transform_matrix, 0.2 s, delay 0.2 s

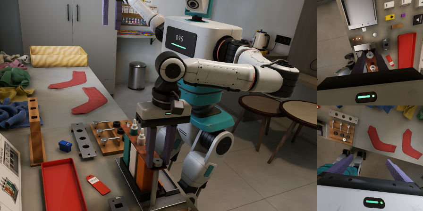R 330 -282 1194, 0 0 -100, 0 -100 0, 128. L 491 411 945, 1 0 -100, 99 -17 1, 37. Base. Camera 845 884 1362, -53 -75 -40, -84 54 10
right matrix: 1.000 0.000 0.000 0.330 0.000 -1.000 0.000 -0.282 0.000 0.000 -1.000 1.194; gripper: 0.128
left matrix: 0.172 0.985 0.005 0.491 0.985 -0.172 0.000 0.411 0.001 0.005 -1.000 0.945; gripper: 0.037
base: 0.000 0.000 0.000

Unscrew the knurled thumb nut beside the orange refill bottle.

right matrix: 1.000 0.000 0.000 0.330 0.000 -1.000 0.000 -0.283 0.000 0.000 -1.000 1.194
left matrix: 0.880 0.475 0.002 0.491 0.475 -0.880 0.003 0.411 0.003 -0.002 -1.000 0.945
